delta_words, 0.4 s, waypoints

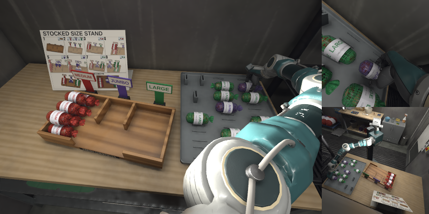R 461 552 639, 1 100 -1, 8 1 100, 32, tips 15 13 124, 15 77 125, 6 44 68, -9 40 61, -21 40 55. Base. Head -55 48. Camera 1413, 0 75 67, 100 0 0

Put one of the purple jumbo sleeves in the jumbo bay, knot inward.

R up 36 close 14t501519498i502482497m500500496r500501496l500501497 B500500500 E500500
